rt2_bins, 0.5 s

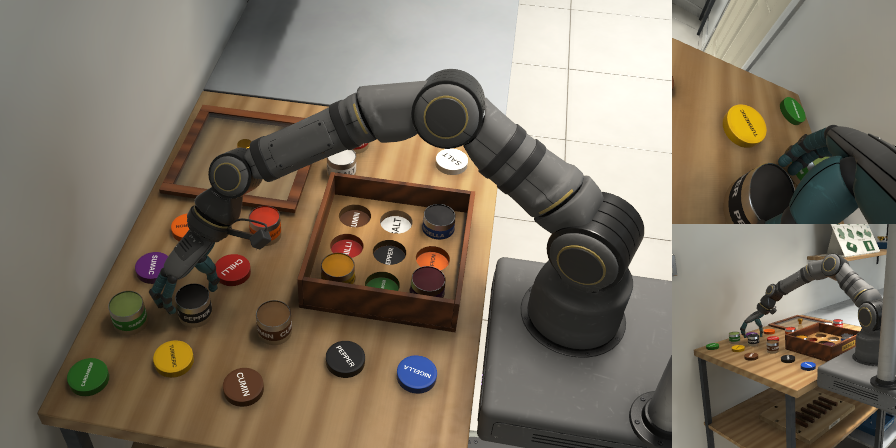R 622 65 866, 0 0 -100, 71 71 -1, 59, tips 13 3 105, 18 74 105, 3 76 105. Base. Camera 233 846 1887, 14 -68 -72, -98 -20 -1

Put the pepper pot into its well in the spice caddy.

0 129 128 127 128 128 128 102 128 129 128 128 124 128 128 121 128 128 128 128
